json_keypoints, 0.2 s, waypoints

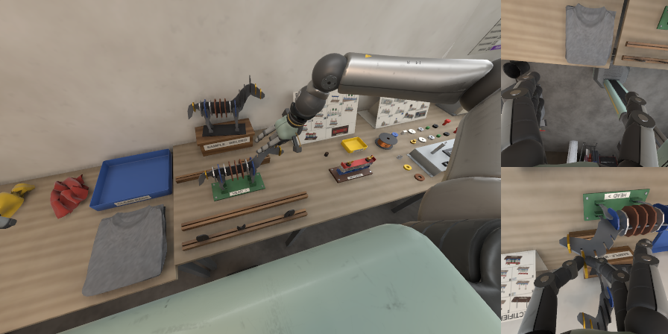R 543 -251 283, 32 13 -94, -3 99 13, 0, tips 0 -9 144, 23 84 143, 0 7 146, -23 78 145. L 340 445 460, 0 0 -100, 0 -100 0, 126, tips 0 76 145, 23 -74 147, 0 -74 147, -23 -74 147. Base. Head -16 53. Camera 125 -20 754, 57 -17 -80, -28 -96 0
{"right": {"points": [504.4, -267.2, 396.1, 542.9, -261.0, 282.2, 542.3, -241.2, 284.8], "thumb": [0.0, -8.8, 144.2], "index": [23.0, 84.5, 142.8], "middle": [0.0, 7.1, 145.9], "ring": [-23.0, 77.6, 144.9]}, "left": {"points": [339.9, 445.3, 580.3, 339.6, 372.1, 460.4, 339.6, 518.2, 460.3], "thumb": [0.0, 75.7, 144.9], "index": [23.0, -74.1, 146.5], "middle": [0.0, -74.1, 146.5], "ring": [-23.0, -74.1, 146.5]}, "base": [0.0, 0.0, 0.000], "head": [-0.281, 0.931]}

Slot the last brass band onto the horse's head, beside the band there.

{"right": {"points": [504.3, -267.6, 391.0, 542.9, -261.4, 277.1, 542.4, -241.6, 279.8], "thumb": [0.0, 4.7, 137.9], "index": [23.0, 89.2, 140.0], "middle": [0.0, -13.2, 135.0], "ring": [-23.0, 77.7, 144.8]}, "left": {"points": [340.1, 445.6, 580.3, 339.7, 372.3, 460.4, 339.7, 518.4, 460.2]}, "base": [-0.1, 0.0, 0.000], "head": [-0.279, 0.930]}
